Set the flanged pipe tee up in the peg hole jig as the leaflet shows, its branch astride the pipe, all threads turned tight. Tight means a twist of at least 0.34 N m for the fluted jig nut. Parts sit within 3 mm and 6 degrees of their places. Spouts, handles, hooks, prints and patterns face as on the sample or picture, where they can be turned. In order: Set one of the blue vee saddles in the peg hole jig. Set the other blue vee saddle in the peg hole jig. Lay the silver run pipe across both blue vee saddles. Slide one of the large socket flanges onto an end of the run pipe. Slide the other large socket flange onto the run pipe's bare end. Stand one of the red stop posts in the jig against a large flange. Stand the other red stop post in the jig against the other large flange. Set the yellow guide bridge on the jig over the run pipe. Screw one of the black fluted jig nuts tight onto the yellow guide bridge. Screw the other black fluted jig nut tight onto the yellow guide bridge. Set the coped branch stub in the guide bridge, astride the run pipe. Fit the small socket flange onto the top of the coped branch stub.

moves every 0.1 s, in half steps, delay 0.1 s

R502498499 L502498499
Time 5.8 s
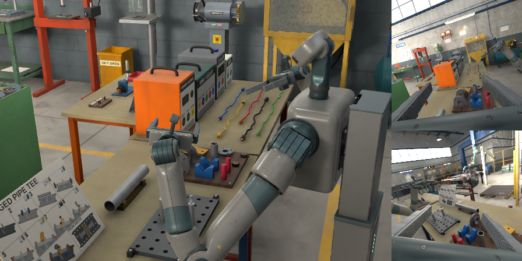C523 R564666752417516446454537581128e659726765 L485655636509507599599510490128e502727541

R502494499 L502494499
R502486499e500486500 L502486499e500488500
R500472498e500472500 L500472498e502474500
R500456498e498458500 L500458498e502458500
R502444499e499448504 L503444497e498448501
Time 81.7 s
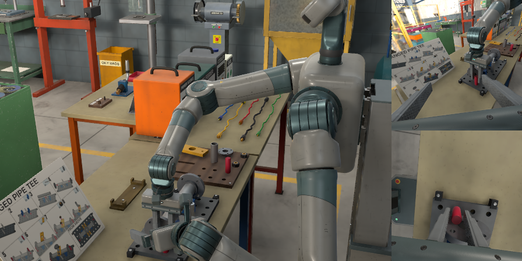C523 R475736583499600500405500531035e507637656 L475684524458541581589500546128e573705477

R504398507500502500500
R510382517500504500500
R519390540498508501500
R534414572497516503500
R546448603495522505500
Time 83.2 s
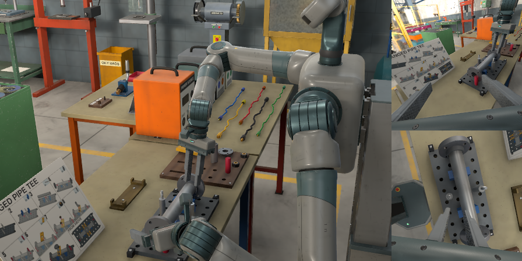C523 R498712637488599493425496566035e529618719 L475684524458541581589500546128e572705477

R558508622495526505500
R556506622497526505500
R555506624497526505500e633508591
R555508624497526505500e639504582
R557508624494526507500e651500574
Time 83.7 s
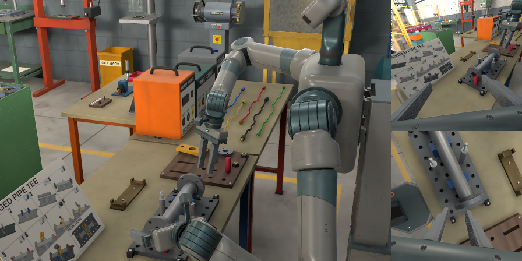C523 R511714667482598492442496581044e562620746 L475683524458541581589500546128e572705477

R558508622494526507500
R556506622494528507500
R556506622495526505500
R556508622497526505500e652498527
R556508622497526505500e650492519
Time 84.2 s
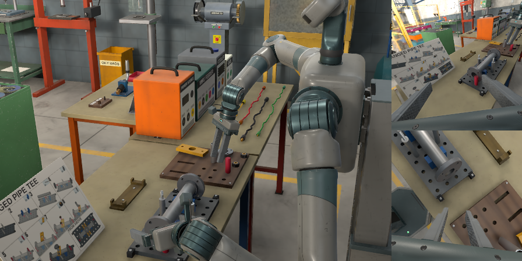C523 R523716694475597492460497591044e598621758 L476683524458541581589500546128e572705477

R556506622497526505500
R551514615495526505500
R546528601497522505500
R534540574497516503500
R519542540
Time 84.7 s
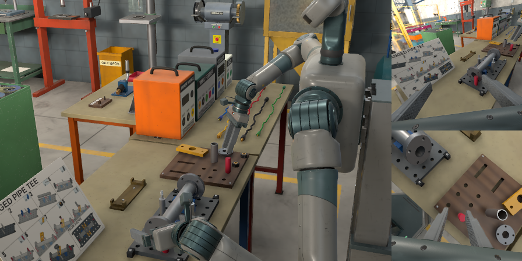C523 R533719718471595493476500597044e621621759 L476683524458541581589500546128e572705477

R505532514
hold
hold
hold
hold
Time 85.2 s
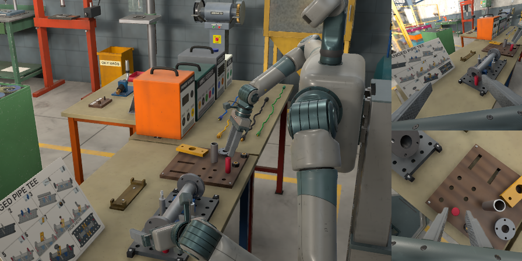C523 R535725723470595494480500598044e624622759 L475684524458541581589500546128e572705477

hold
hold
R501500496
hold
hold
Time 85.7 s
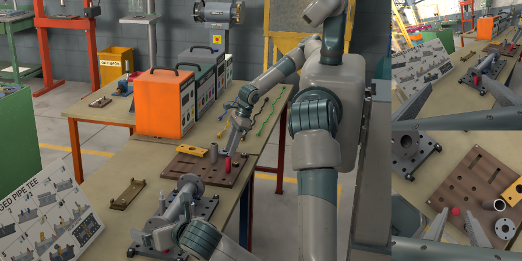C523 R535725723470595494480500598044e624622759 L475683524458541581589500546128e572705477

hold
R503510497
R503524497
R503542497
R500552498500502502500
R502552499
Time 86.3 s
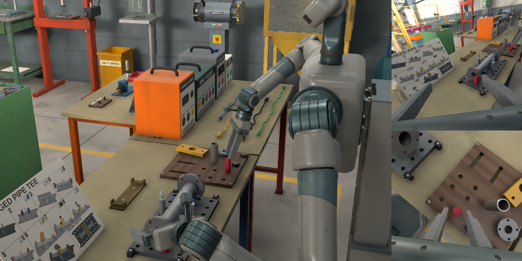C523 R535730722470595494480500598044e621624759 L476683524458541581589500546128e572705477

R502540499e475508500
R502522499
R500508498
hold
hold
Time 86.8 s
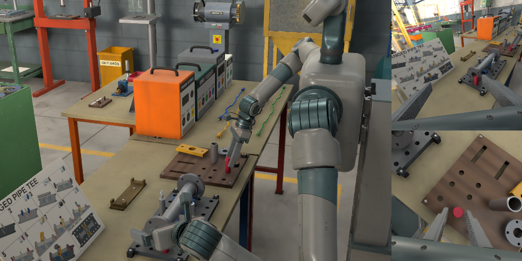C523 R535737722469595494481500598044e618625759 L476683524458541581589500546128e572705477

R502498500500500500460
R502498500500500500460
R502498500500500500471
hold
hold
hold
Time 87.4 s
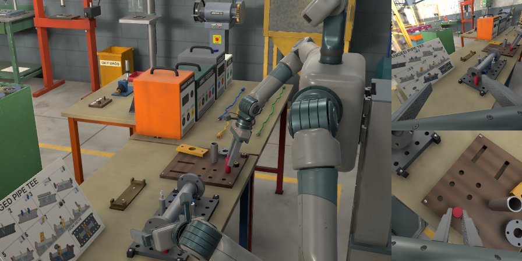C523 R535737722469595493480500598023e618625759 L476683524458541581589500546128e572705477

R502486500
R500470498502498500500
R491446488502492500500
R478434472500484500500
R460442454500474500500
R445464436500464500500
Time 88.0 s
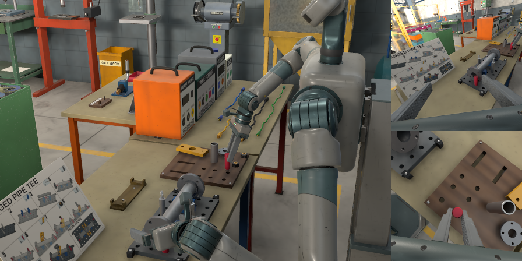C523 R533729720470595492475500597023e618623759 L476683524458541581589500546128e572705477

R435484425500456502500e407494501
R434494423500454502500
R433496425500454502500
R435498425500454500500
R435498425500454500500
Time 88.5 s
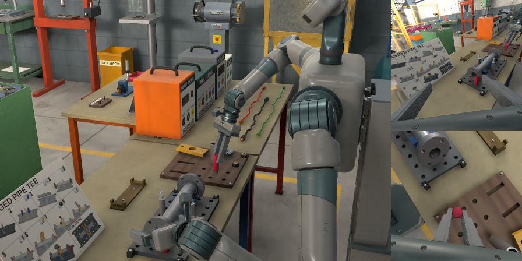C523 R519727704474595483445500583023e595622758 L475683524458541581589500546128e572705477

R435498425500454502500e389498474
R436496423500454502500e390492470
R435496425500454502500
R435498425500454500500
R437498428500454500500
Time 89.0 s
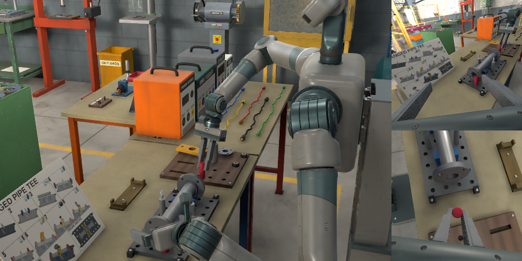C523 R504727687482595475419500558023e571622751 L475684524458541581589500546128e572705477

R440500431500458502500
R449504439500462502500
R465514457500474502500
R481520477500486502500
R496516493
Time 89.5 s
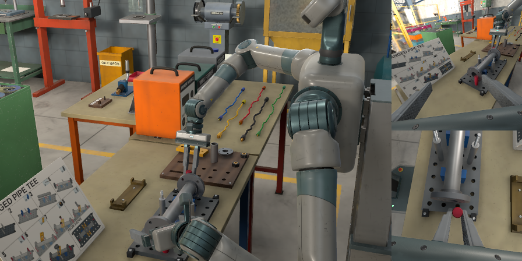C523 R493729674490595471406500533023e555624742 L475684524458541581589500546128e572705477

hold
R504500501500500500500
hold
hold
hold
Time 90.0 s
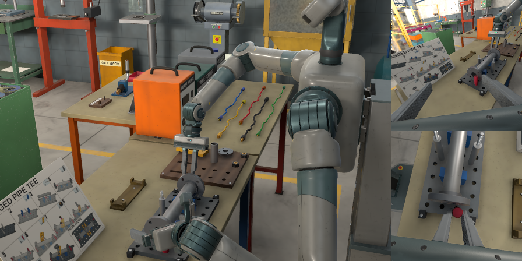C523 R492731673490595471405500532023e555625742 L476684524458541581589500546128e572705477

R500498498
R499500496
R497504493e486500491
R498506491
R499506494500498500500
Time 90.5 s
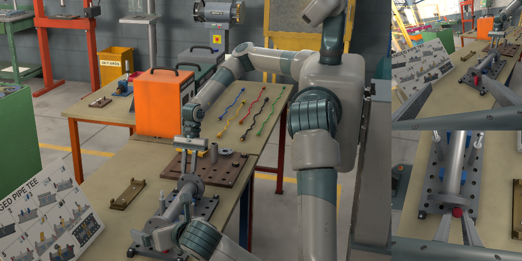C523 R492732673490595471405500532023e554626742 L475683524458541581589500546128e572705477

R501506494
R501508496
R502508499
R502508500
R502508500
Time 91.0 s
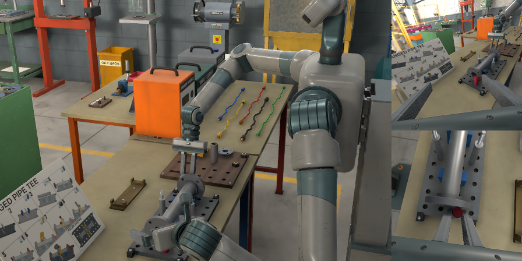C523 R491734672490595471405500531023e552627740 L475684524458541581589500546128e573705477

R502510500500500500500
R502510500
R502508500
R502508500
hold
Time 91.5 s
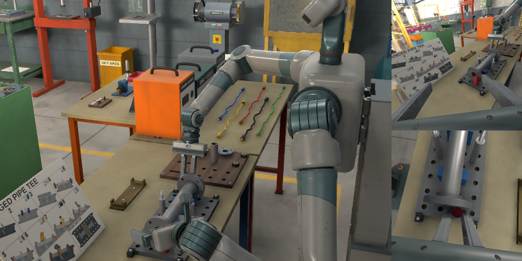C523 R491737672491595470405500531023e552628740 L475684524458541581589500546128e573705477

hold
hold
R502500500500500500512
hold
hold
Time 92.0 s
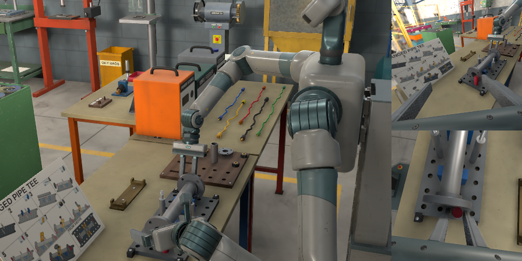C523 R491738672491595470405501531035e552629740 L475684524458541581589500546128e573705477

R502500500
R502492500
R502480500
R503454505502504500500
R504428511502508500500
R503424530501518502500
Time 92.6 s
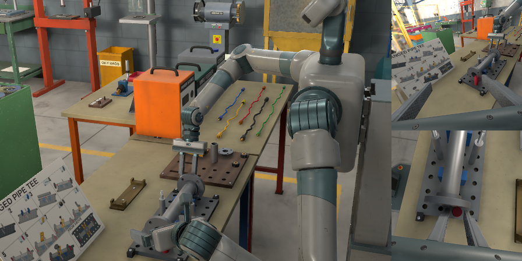C523 R491731672490595471406500533035e553625741 L475684524458541581589500546128e573705477

R503442556500530502500e548464532
R504472579500540502500e556476534
R505492592498546500500
R505502594500546500500
R505506592500548500500
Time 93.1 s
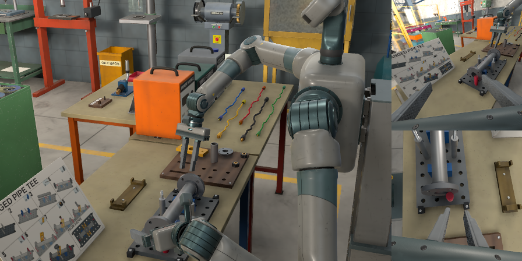C523 R491724688481595475419500559035e566620748 L476684524458541581589500546128e572705477

R505506592500546502500
R505506592500548502500
R505506592500546502500e541500516
R503506591500548502500
R503504591502548500540
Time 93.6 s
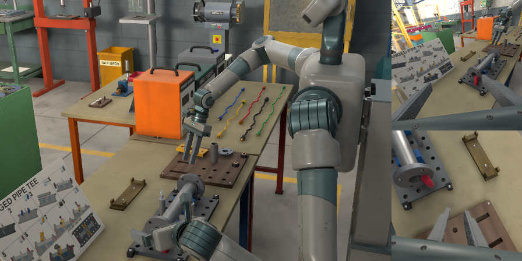C523 R492726707474595482442500581035e575621753 L476683524458541581589500546128e572705477

R505506592502548500540
R505506592502546500526
R507506594500546502500
R507506592500546502500e527504506
R507506592500548502500e521502505 Le498498500
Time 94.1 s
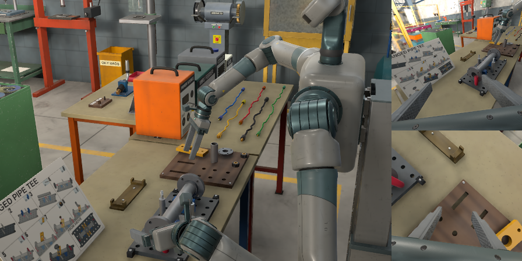C523 R493728729468595493478499598076e585622756 L475683524458541581589500546128e573705477

R507506592501548502500e518502504
R507506592501548502500e516506504
R507502592502546500500e510504502
R509504593500546500500e504504501
R509506593500546500500
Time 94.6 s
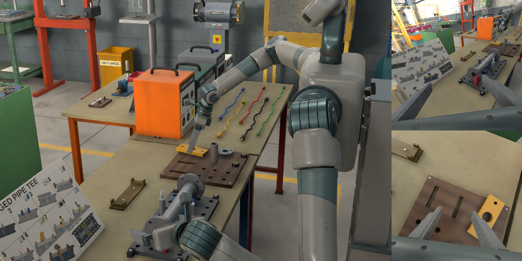C523 R494730750467594505515499599076e589623757 L476684524458541581589500546128e573705477

R507506592500548502500
R508508588501546502500
R509510584501544502500
R509516566502534500500
R504522542502522500500
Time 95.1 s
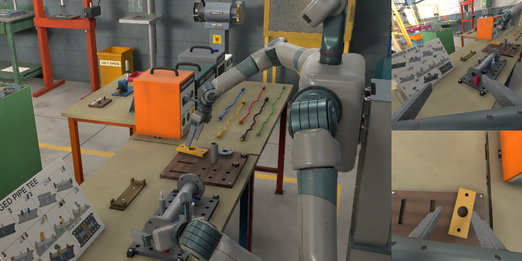C523 R495732768470594515545500589076e589624757 L476683524458541581589500546128e573705477

R502520519
R503512507
R502502500
hold
hold
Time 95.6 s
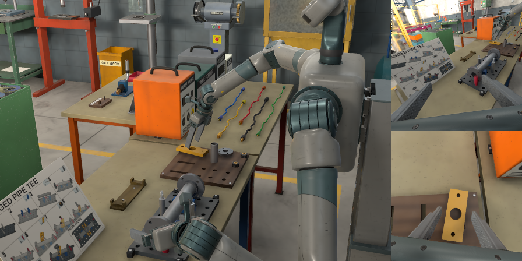C523 R495735772471594518551500586076e587626756 L476683524458541581589500546128e573705477

R500506498
R500516498500502500500
R501530496e483512494
R501540496e477516493
R502538499
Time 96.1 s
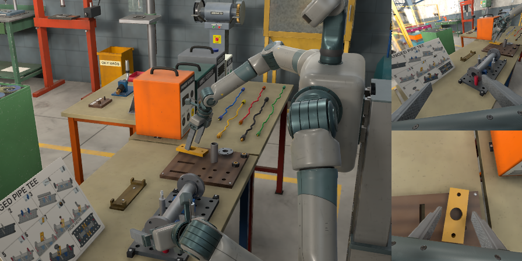C523 R495740772471594518551500586076e585628755 L476683524458541581589500546128e573705477

R502530499
R502514500
R502506499
R500500498500500502500
hold
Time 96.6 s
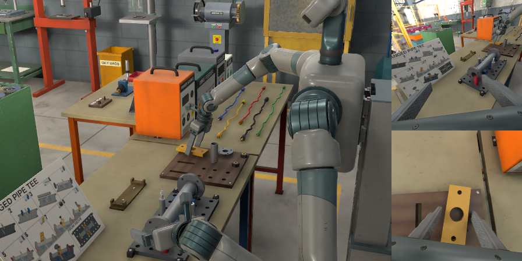C523 R495744772471594518551500586076e584630755 L476683524458541581589500546128e572705477

R500498498500500500460
R502496499500500500460
R502496499500500500460
R502496499500500500490
R502496499500500500490
R500496498500500500490
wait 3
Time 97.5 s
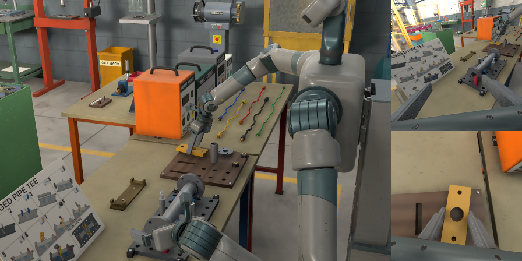C523 R495744772471594518551500586056e584630755 L476683524458541581589500546128e572705477

hold
R502496499
hold
hold
R502494499
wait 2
R502482499
R502466499
R500432498
R500408492
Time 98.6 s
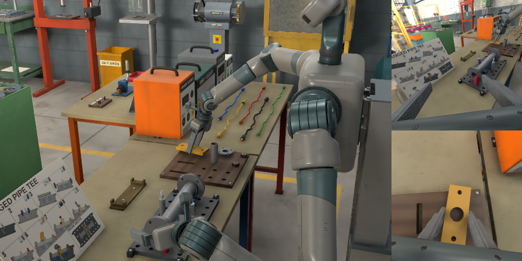C523 R495740772471594517551500586056e586628755 L475683525458541581589500546128e572705477

R498394465500498502500
R496402431e519454507
R493424400500496500500 Le498498501
R489448380500494500500e482474498
R489468370500494500500
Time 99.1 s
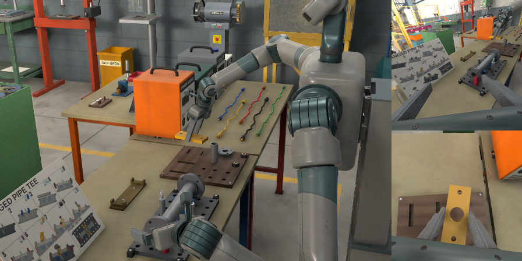C523 R494723760470594517550500587056e590621757 L476683524458541581589500546128e573704478

R488474366500494500500
R489476364500494500500
R490478366500494500500
R490478366500494502500e443496482
R488478366500494502500e435496479
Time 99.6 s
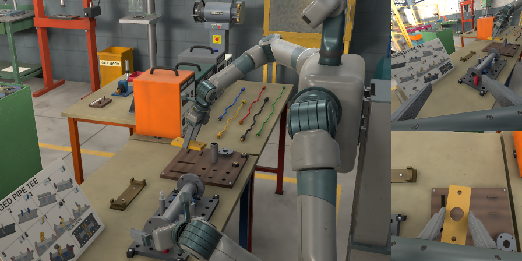C523 R492718728470594516546500589056e580620754 L475683524458541581589500546128e572705477

R488478366500494502500e424494472
R490480366498494500500
R490478368498494500500
R490478368500494500500e414502457
R490478368500494500500e411500452
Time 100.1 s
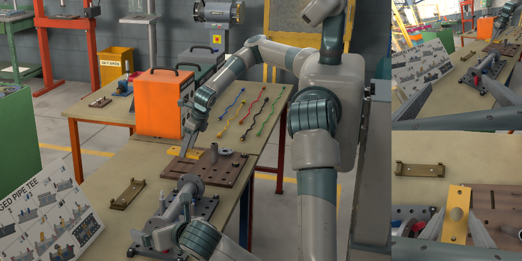C523 R489715702469594515543500590056e567619749 L475684524458541581589500546128e573705477

R490478366500492500500e408500446
R490478366e407502439
R490478368500494502500e405502431 Le496502499
R492478369500494502500e407502425 Le494502499
R490478368500494502500e409500417
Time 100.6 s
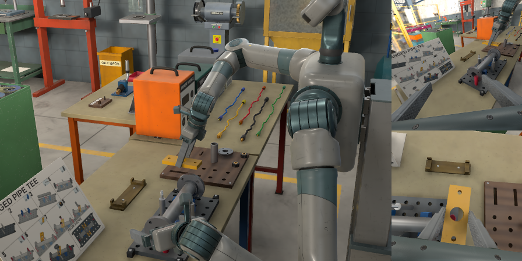C523 R486711669468594513538500592056e542620733 L475684524458541581589500546128e573705477

R490476368498494500500e413502414
R492478369498494500500e416504404
R491478371500494502500e422504404
R491480373500492502500e427504399
R492496385e437512401
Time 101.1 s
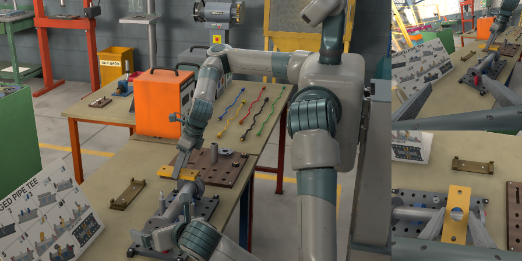C523 R484708643468594512535500594056e527621716 L475684524458541581589500546128e573705477

R496514404e452524417
R500528440500496502500e471528442
R502530474e488526473
R503518497e497512493
hold
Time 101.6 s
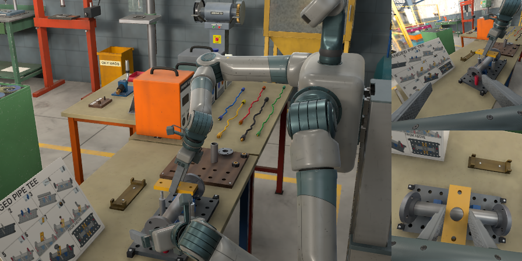C523 R483713627467594511532500595056e517625700 L475684524458541581589500546128e573705477

hold
hold
hold
R502494500500502500500
hold
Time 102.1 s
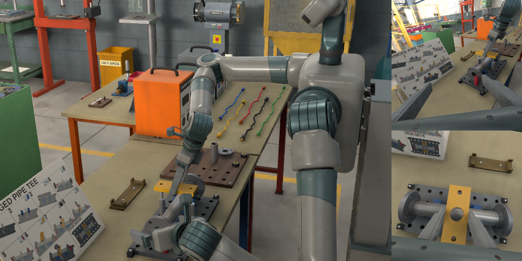C523 R483713627467594511531500595056e517626700 L475684524458541581589500546128e573705477

R503496503
R503500503
R503504503
R503506503
R503506503
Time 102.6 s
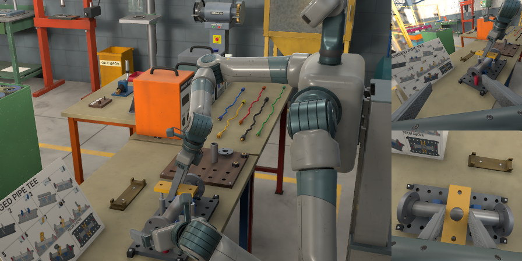C523 R482715627468594511532500595056e517627700 L475684524458541581589500546128e573705477

R503506503
R503506503
R504508501
R504508501
R504508501
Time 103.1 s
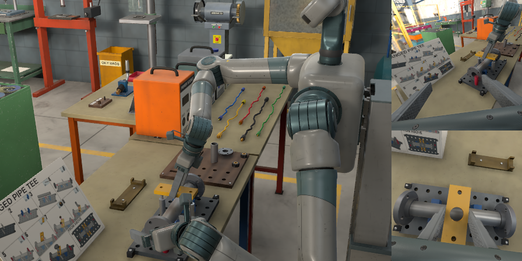C523 R483718628468594511532500595056e518629700 L475684524458541581589500546128e573705477

R504506501
R504506501
R502506500
R502506500
R502506500
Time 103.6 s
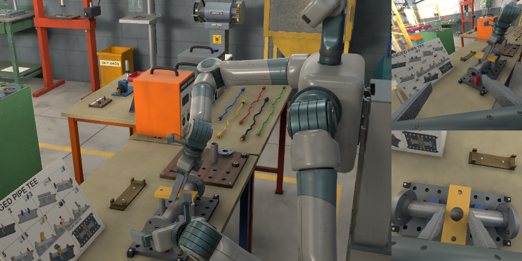C523 R482720628468594511532500595056e518631700 L475684524458541581589500546128e573705477

R504506501
R504508501
R504508501
R504508501
R504506501
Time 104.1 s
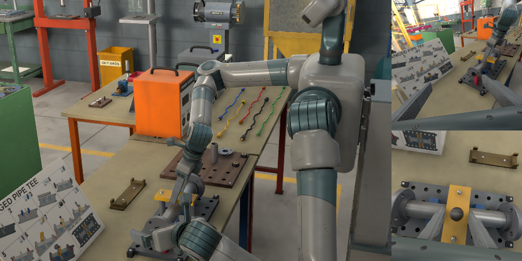C523 R482723628468594511532500595056e518633700 L475684524458541581589500546128e573705477

R504506501
R504504501
R504502501
hold
hold
R502490500
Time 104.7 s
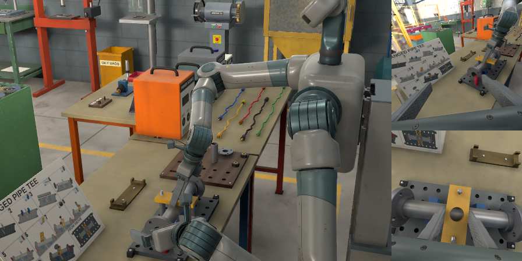C523 R483725628468594511532500595056e518635699 L475684524458541581589500546128e573705477

R502482500e498488500
R502482500e498484501
Re497486497
R504496501
R504500501
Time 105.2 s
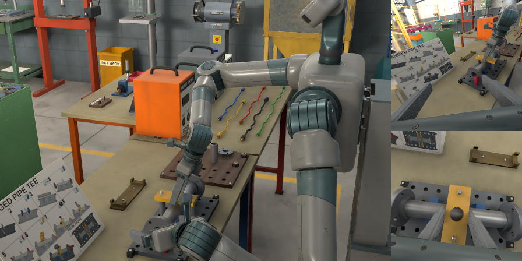C523 R483724628468594511532500595056e518633699 L475684524458541581589500546128e573705477

R504504501
R504504501
hold
R502498500
hold
hold
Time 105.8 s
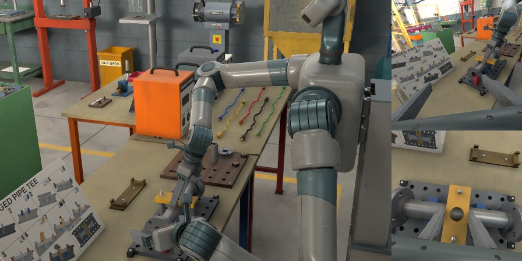C523 R483725627468594511532500595056e518634699 L475684524458541581589500546128e573705477

R504494501
hold
hold
hold
R501498502500500500514
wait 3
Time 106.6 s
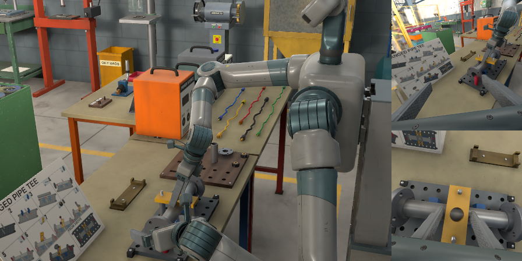C523 R483725628468594511532500595070e518634699 L475684524458541581589500546128e573705477

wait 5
R503500503
hold
hold
hold
R502488500
